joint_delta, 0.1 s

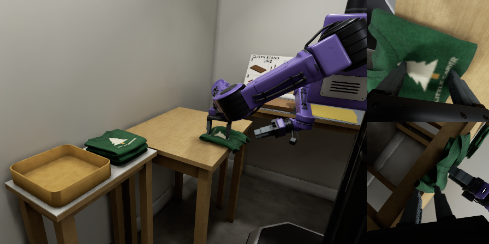R joints 37 55 61 127 -84 87 -47, 298 -116 742, 86 31 -40, 6 72 69, 26. L joints 54 14 101 84 22 106 129, 456 -10 743, 0 0 -100, 100 8 0, 80. Torso joints 735. Base. Camera 127 920 1149, 46 -82 -34, -87 -50 4

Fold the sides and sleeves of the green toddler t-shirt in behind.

R505501497497496481629500 L499500500500499499501501 B500500500
